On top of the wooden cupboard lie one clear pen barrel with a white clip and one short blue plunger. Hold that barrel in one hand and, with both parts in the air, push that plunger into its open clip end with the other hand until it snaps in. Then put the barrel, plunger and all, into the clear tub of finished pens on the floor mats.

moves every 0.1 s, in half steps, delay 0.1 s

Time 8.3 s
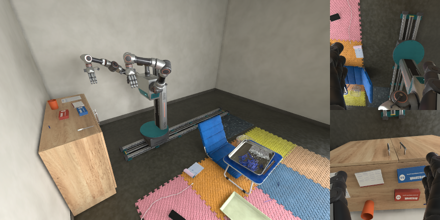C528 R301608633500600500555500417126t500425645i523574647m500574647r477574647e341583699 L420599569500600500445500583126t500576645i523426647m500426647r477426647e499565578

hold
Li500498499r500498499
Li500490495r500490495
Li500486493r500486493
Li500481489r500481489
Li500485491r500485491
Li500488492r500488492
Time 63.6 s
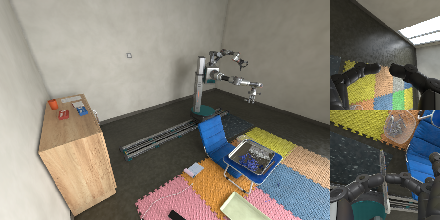C528 R800718703496598482456482412001t500489629i523578645m500507631r477578645e726636694 L828617843585551489536427442013t500516629i523398629m500486631r477397629e762574930

R483572417487474502500
R480572420486474504500
R477570421486476504500
R476570419486476504500
R474572421488476505500
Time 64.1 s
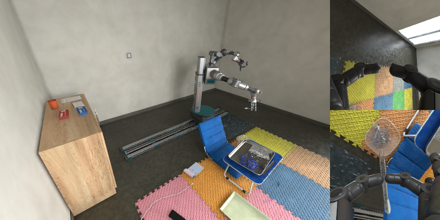C528 R795735683497595470477470407001t500489629i523578645m500507631r477578645e723642692 L828617843585551489536427442013t500516629i523398629m500486631r477397629e762574930

R476572422488476505500
R477570423488478505500e503522505
R479564430488480505500
R484548448492484503500
R491530468494490500500
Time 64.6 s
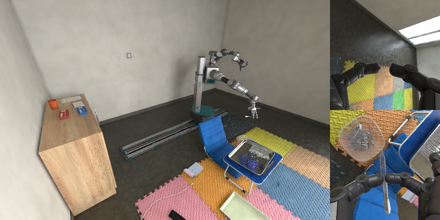C528 R789753663499592461497461408001t500489629i523578645m500507631r477578645e724649694 L828617843585551489536427442013t500516629i523398629m500486631r477397629e763573930

R498512485497494500500
R498504496
hold
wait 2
R501504501e500504500 L500504500e500506500
R501512501e500512500 L500512500e500514500
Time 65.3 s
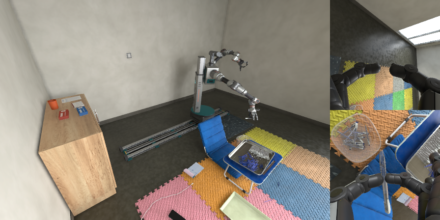C528 R788755661500591459500459409001t500489629i523578645m500507631r477578645e724651694 L828618843585551489536427442013t500516629i523398629m500486631r477397629e763574930

R500520500e500520500 L500522500e500522500
R500528500e500528500 L500530500e500530500
R500536500e500536500 L500536500e500536500
R500544500e501542501 L500544500e500540500
R500552500e504546504 L500550500e503544500
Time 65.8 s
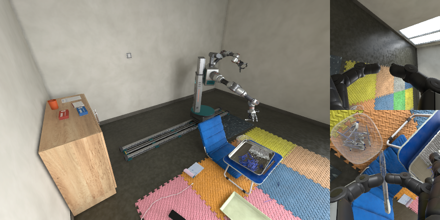C528 R788762661500591459500459409001t500489629i523578645m500507631r477578645e724659694 L828625843585551489536427442013t500516629i523398629m500486631r477397629e763582930

R500550500e503546503 L500548500e503544500
R500542500e500542500 L500542500e500540500
R500538500e499538499 L500540500e500540500
R500540500e500540500 L500540500e500540500
R500538500e499538499 L500538500e500540500
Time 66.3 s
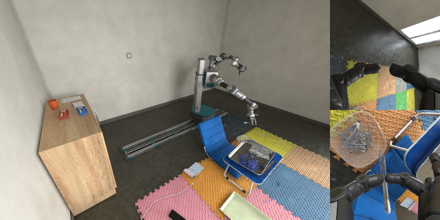C528 R789775661500591459500459409001t500489629i523578645m500507631r477578645e725671694 L828638843585551489536427442013t500516629i523398629m500486631r477397629e763594930

R500540500e500540500 L500538500e500540500
R499538499e500540500 L500538500e500540500
R500540500e500540500 L500542500e500540500
R500540500e500540500 L500540500e500540500
R500540500e500540500 L500538500e500540500
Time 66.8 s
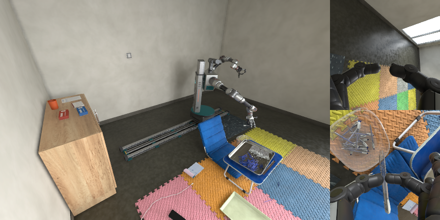C528 R789787661500591459500459409001t500489629i523578645m500507631r477578645e724682694 L828650843585551489536427442013t500516629i523398629m500486631r477397629e763605930

R500538500e499538499 L500538500e500538500
R500538500e500538500 L500538500e500538500
R500538500e500538500 L500538500e500538500
R500536500e499538499 L500538500e500538500
R500538500e500538500 L500540500e500538500
